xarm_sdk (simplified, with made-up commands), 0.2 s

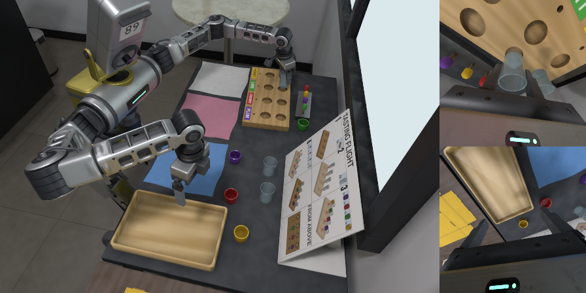R 430 -213 995, 0 0 -100, 0 100 0, 110. L 469 561 864, 16 18 -97, -68 73 2, 47. Base. Camera 697 -627 1665, -28 62 -73, 90 43 1
right.set_servo_cartesian([430.3, -212.7, 994.9, 180.0, 0.0, -180.0])
right.set_gripper_position(850)
left.set_servo_cartesian([469.3, 560.7, 863.8, 178.6, 14.2, -137.3])
left.set_gripper_position(365)
base.move(0.0, 0.0, 0.0)

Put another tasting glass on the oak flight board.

right.set_servo_cartesian([430.4, -212.7, 994.8, 180.0, 0.0, -180.0])
left.set_servo_cartesian([469.3, 560.7, 855.8, 178.7, 14.2, -137.3])
left.set_gripper_position(334)
base.move(0.0, 0.1, 0.0)
